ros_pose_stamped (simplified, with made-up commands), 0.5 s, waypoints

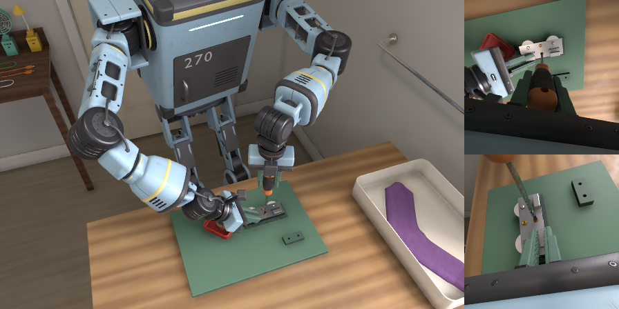R 490 -88 46, 14 75 -65, 98 -19 0, 10. L 495 -54 188, -1 1 -100, 57 82 0, 31. Base. Camera 993 -451 942, -61 35 -72, 51 86 -1
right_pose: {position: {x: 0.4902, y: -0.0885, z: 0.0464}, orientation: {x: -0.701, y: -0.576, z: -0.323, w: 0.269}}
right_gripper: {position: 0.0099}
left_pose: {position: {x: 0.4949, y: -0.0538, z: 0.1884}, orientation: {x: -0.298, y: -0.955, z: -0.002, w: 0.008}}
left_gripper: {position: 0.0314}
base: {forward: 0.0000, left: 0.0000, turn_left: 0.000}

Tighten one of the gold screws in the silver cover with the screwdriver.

right_pose: {position: {x: 0.4905, y: -0.0884, z: 0.0463}, orientation: {x: -0.702, y: -0.575, z: -0.324, w: 0.268}}
right_gripper: {position: 0.0000}
left_pose: {position: {x: 0.4962, y: -0.0514, z: 0.1902}, orientation: {x: 0.196, y: -0.981, z: -0.005, w: 0.004}}
left_gripper: {position: 0.0002}
base: {forward: 0.0000, left: -0.0001, turn_left: 0.000}
